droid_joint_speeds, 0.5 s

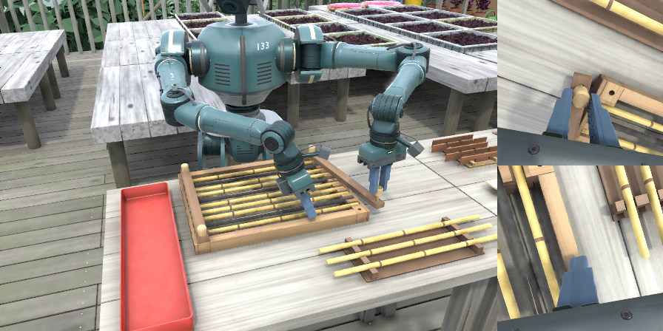R joints 80 -6 -86 51 -96 65 -45, 560 145 858, 14 38 -92, 97 15 21, 0. L joints 97 56 -103 92 -88 81 -122, 502 325 886, 3 2 -100, 39 -92 0, 20. Torso joints 340. Base. Camera 1347 -24 1429, -88 2 -48, 4 100 -2

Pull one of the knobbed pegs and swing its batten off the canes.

[0.00, 0.00, 0.00, 0.00, 0.00, 0.00, 0.00, 1.00, 0.01, 0.57, 0.00, 0.25, -0.09, 0.04, 0.35, 1.00, 0.000, 0.000, 0.000, 0.000]
